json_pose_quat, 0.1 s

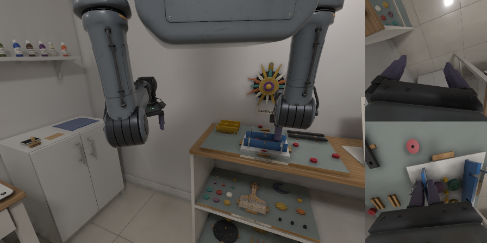R 358 -428 61, -1 0 -100, -86 51 1, 14. L 359 200 148, 0 0 -100, -50 87 0, 94. Base. Camera -425 118 456, 94 -8 -33, -9 -99 -4
{"right": {"position": [0.358, -0.428, 0.061], "rotation": [0.002, 0.497, -0.868, -0.003], "gripper": 0.014}, "left": {"position": [0.359, 0.200, 0.148], "rotation": [0.002, 0.258, -0.966, 0.000], "gripper": 0.094}, "base": [0.000, 0.000, 0.000]}

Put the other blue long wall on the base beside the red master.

{"right": {"position": [0.358, -0.428, 0.072], "gripper": 0.021}}
